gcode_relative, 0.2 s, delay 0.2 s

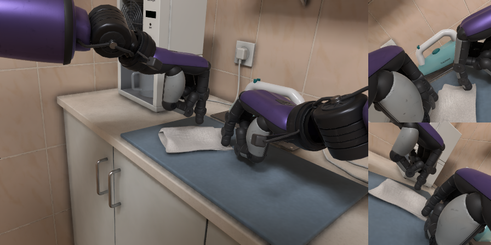R 886 -347 866, 45 29 -85, 83 22 51, 0, tips 37 77 140, 37 104 219, 11 76 130, -17 70 116, -39 68 105. L 964 -250 910, 20 -28 -94, -70 63 -34, 0, tips 37 -77 140, 30 -83 218, 10 -76 130, -18 -70 115, -39 -68 104. Camera 169 -255 1204, 93 5 -37, 8 -99 7

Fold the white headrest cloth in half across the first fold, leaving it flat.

T1 G91 G1 X-0.7 Y-1.5 Z0.5
